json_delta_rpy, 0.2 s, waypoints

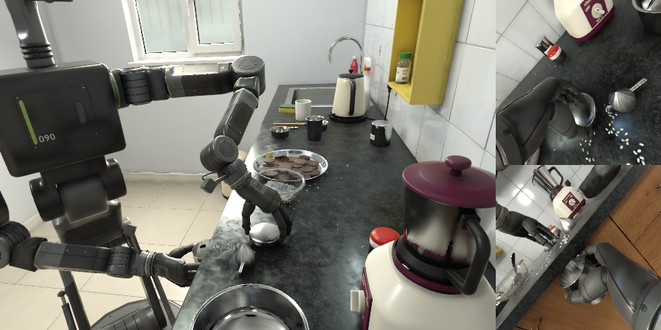R 364 220 854, 3 100 -9, 100 -3 0, 68, tips 15 5 124, 21 88 125, 4 89 125, -12 89 121, -28 89 109. L 474 328 934, 1 2 -100, -82 -57 -2, 72, tips 14 -2 124, 22 -89 125, 4 -89 125, -13 -82 121, -28 -84 109. Camera 980 -40 1410, -76 50 -42, 57 82 -6

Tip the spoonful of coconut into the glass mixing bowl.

{"right": {"position": {"x": -0.1, "y": 0.2, "z": 0.2}, "grip": 0.55, "thumb": {"thumb_x": 0.4, "thumb_y": 22.0, "thumb_z": -1.8}, "index": {"index_x": -0.4, "index_y": -11.3, "index_z": 0.0}, "middle": {"middle_x": 0.5, "middle_y": -6.0, "middle_z": -0.8}, "ring": {"ring_x": 0.5, "ring_y": -3.1, "ring_z": 0.1}, "little": {"little_x": 0.0, "little_y": 0.2, "little_z": 0.3}}, "left": {"position": {"x": 0.0, "y": 0.0, "z": 0.1}, "grip": 0.59, "thumb": {"thumb_x": 1.6, "thumb_y": -31.3, "thumb_z": -2.2}, "index": {"index_x": -0.9, "index_y": 17.9, "index_z": -1.0}, "middle": {"middle_x": -0.3, "middle_y": 8.8, "middle_z": -0.7}, "ring": {"ring_x": 0.1, "ring_y": 3.5, "ring_z": -0.7}}}
